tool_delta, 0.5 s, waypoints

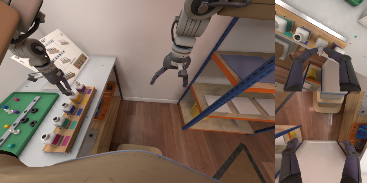R 141 310 288, 0 100 0, -99 0 11, 126, tips 0 -74 146, 0 74 147. L -375 396 311, 2 100 -2, -45 3 89, 16, tips 0 16 146, 0 -17 146. Base. Camera 1377, 0 79 61, 100 0 0

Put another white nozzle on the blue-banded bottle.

R500500500500500500500i500500500 L512497471500500500511t500507500i500496500 B500500500
